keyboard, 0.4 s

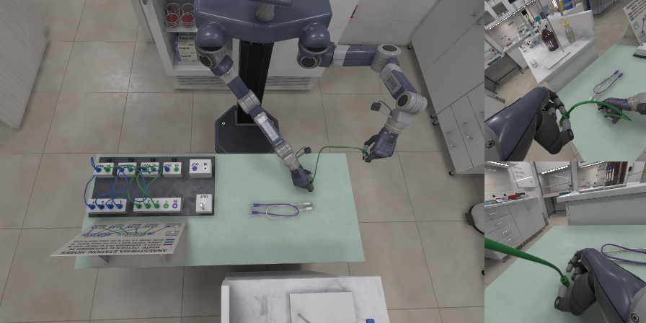R 399 1195 353, 71 70 -3, 3 -7 -100, 17, tips 17 24 106, 17 69 108, 7 43 74, -10 40 66, -21 39 60. L 513 893 383, -17 98 4, 24 0 97, 3, tips 18 -33 106, 19 -58 109, 6 -45 62, -10 -43 56, -22 -42 51. Base. Camera 1963, 4 93 36, 100 -4 0

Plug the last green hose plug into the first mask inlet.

R> d2 f1 L> x3
